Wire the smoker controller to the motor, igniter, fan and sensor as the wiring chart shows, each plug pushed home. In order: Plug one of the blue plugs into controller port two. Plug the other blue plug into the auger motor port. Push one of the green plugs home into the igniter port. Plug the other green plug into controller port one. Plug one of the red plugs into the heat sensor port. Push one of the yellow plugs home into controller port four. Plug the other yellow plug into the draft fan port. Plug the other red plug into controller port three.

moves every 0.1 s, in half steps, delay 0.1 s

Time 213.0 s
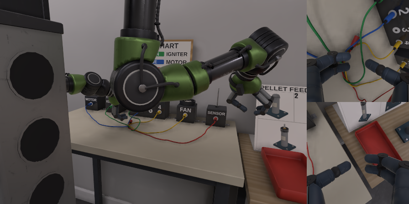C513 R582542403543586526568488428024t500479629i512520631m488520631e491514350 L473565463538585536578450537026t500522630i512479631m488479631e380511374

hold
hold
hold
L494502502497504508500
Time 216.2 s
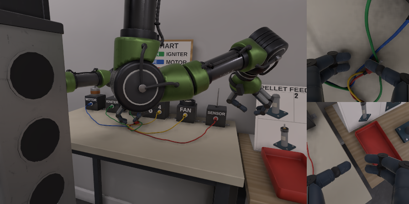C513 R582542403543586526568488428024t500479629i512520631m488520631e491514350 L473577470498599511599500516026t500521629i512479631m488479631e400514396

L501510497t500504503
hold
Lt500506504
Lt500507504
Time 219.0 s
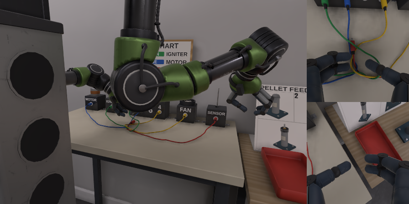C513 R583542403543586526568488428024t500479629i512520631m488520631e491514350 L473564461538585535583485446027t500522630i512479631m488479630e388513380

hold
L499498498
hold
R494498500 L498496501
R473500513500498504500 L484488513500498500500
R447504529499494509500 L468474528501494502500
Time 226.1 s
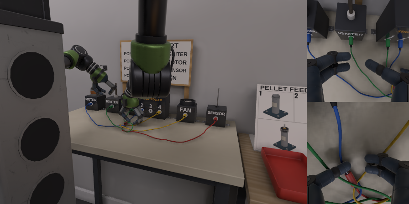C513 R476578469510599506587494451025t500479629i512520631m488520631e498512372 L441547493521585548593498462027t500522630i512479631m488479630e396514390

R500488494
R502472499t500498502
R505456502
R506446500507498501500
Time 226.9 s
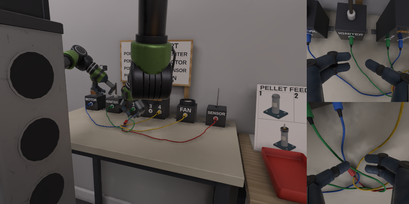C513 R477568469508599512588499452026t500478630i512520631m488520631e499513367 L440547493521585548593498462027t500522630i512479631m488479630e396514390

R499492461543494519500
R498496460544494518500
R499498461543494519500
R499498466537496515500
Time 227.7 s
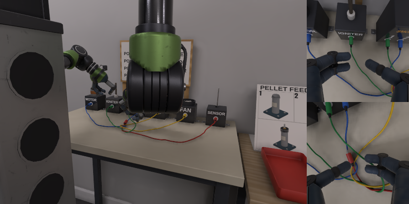C513 R476566459490586551588532464025t500479629i512520631m488520631e501513339 L441547493521585548593498462027t500522630i512479631m488479630e396514390

hold
hold
hold
R494500500493498499500
R488502503487494495500
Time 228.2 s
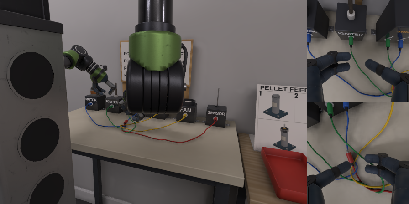C513 R476566459489585552588533465025t500479629i512520631m488520631e501513338 L441547493521585548593498462027t500522630i512479631m488479630e397514390

R485502506481492491500
R484502504478492490500
R485502506476492490500
R484502504476492490500
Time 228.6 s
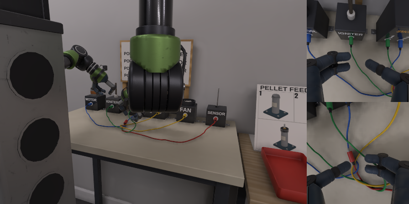C513 R474567460491589544590526466025t500479629i512520631m488520631e501514343 L441547493521585548593498462027t500522630i512479631m488479630e397514390

R485502506476490490500
R483502507478490488500
R483504507476490488500
R483502507476490488500
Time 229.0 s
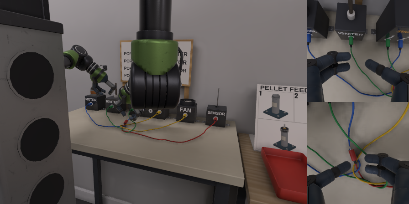C513 R472567461494595531593517467025t500479629i512520631m488520631e501514351 L441547493521585548593498462027t500522630i512479631m488479630e396514390

R485502506476492490500
R485502506478492490500
R484502504479492491500
R486502504482492492500
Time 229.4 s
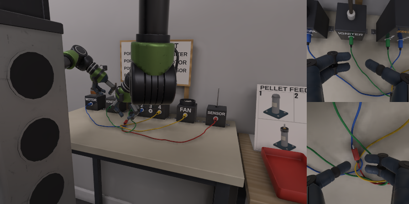C513 R469568462499598518595506471025t500479629i512520631m488520631e499514361 L440547493521585548593498462027t500522630i512479631m488479630e396514390

R490502502487494495500
hold
hold
hold
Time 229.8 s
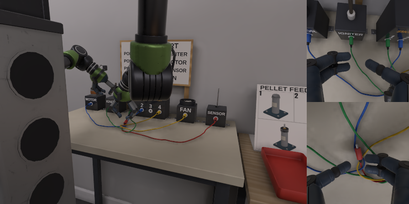C513 R467569462502599510597501474025t500479629i512520631m488520631e498513367 L440547493521585548593498462027t500522630i512479631m488479630e396514390

hold
hold
R502498499
hold
hold
R501498497
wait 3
R500502500506502500500
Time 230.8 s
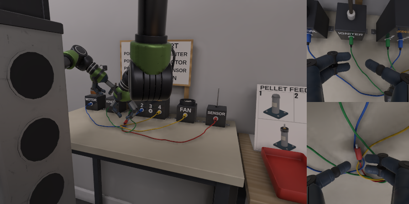C513 R468569462502600510597500474025t500479629i512520631m488520631e498513367 L440547493521585548593498462027t500522630i512479631m488479630e396514390

R500504500512502497500
R500506500514504498500
R500508500516504498500
R500508500516504498500
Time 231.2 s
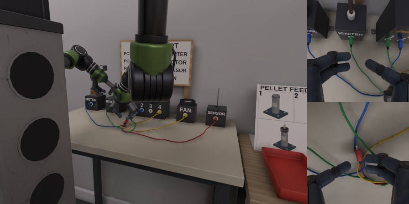C513 R467569463503599515596501473025t500479629i512520631m488520631e498513365 L440547493521585548593498462027t500522630i512479631m488479630e396514390

R498508501516504498500
R498508501516504498500
R498508501516504498500
R500510500514502498500
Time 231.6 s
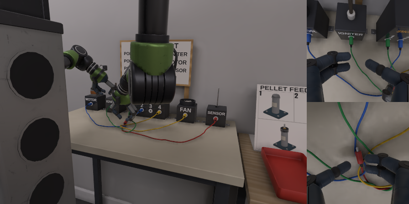C513 R467571463505597524596502471025t500479629i512520631m488520631e499514361 L440547493521585548593498462027t500522630i512479631m488479630e396514390

R502512499512502497500
R502516499510502498500
R502520499
R504522498
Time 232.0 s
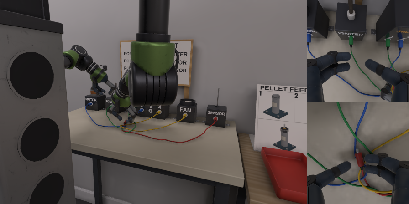C513 R467573464507595530595503470025t500479629i512520631m488520631e499514358 L440547493521585548593498462027t500522630i512479631m488479630e396514390

R505522496
hold
R503508497
hold
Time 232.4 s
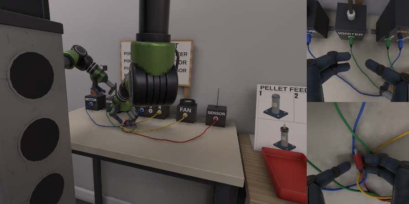C513 R468577464507595531595503469025t500479629i512520631m488520631e500514357 L440547493521585548593498462027t500522630i512479631m488479630e396514390

hold
hold
R499498498508500499500t500504500i500496500m500496500
R499498498514500498500t500505500i500495500m500495500
R499498498514500498500t500505500i500495500m500495500
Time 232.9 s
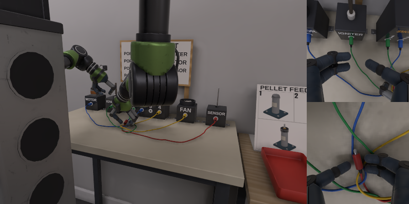C513 R468577464507594532595503469023t500479629i512520631m488519631e500514357 L440547493521585548593498462027t500522630i512479631m488479630e396514390

Rt500505500i500495500m500495500
Rt500505500i500495500m500495500
R500498500502500499500t500505500i500495500m500495500
Rt500501500i500495500m500494500
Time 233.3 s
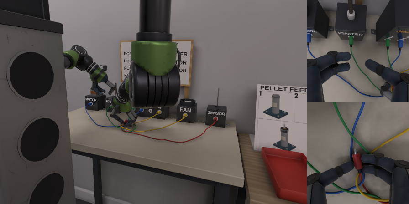C513 R468577464508592538595504470011t500486629i512514631m488514631e500514354 L441547493521585548593498462027t500522630i512479631m488479630e396514390

Ri500499499m500499499
Rt500509495i500493496m500493496
Rt500517488i500488492m500488492
Rt500522483i500484490m500483489
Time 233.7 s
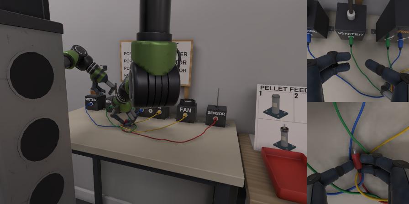C513 R468577464508592538595504470008t500486630i512512631m488512631e500514354 L441547493521585548593498462027t500522630i512479631m488479630e396514390

Rt500520485m500484490
Rt500518486
R499498498t500518487
R499490498
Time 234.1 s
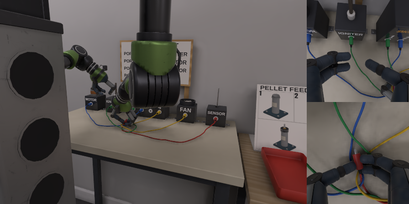C513 R468577464508592538595504470005t500489627i512512630m488511630e500514354 L440547493521585548593498462027t500522630i512479631m488479630e396514390

R499478498
R502464499
R503456503
R503450507
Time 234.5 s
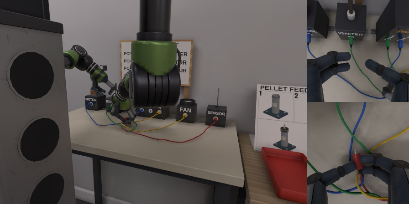C513 R468573464508592538595504470005t500489627i512512630m488511630e500514354 L440547493521585548593498462027t500522630i512479631m488479630e396514390

R504450509
R503464507
hold
hold
